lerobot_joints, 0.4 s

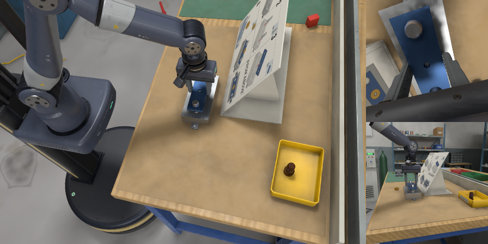R joints -17 38 84 0 58 -72, 508 139 930, 0 0 -100, -100 1 0, 50. Torso joints 495. Base. Camera 694 -374 1678, -24 45 -86, 96 24 -15
{"j1.pos": -17.2, "j2.pos": 37.6, "j3.pos": 84.0, "j4.pos": 0.0, "j5.pos": 58.4, "j6.pos": -72.2, "grip.pos": 45, "t1.pos": 494.6, "forward.pos": 0.0, "left.pos": 0.0, "turn_left.pos": 0.0}

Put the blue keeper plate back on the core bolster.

{"j1.pos": -17.2, "j2.pos": 38.4, "j3.pos": 84.4, "j4.pos": 0.0, "j5.pos": 57.3, "j6.pos": -72.2, "grip.pos": 36, "t1.pos": 494.7, "forward.pos": 0.0, "left.pos": 0.1, "turn_left.pos": 0.0}
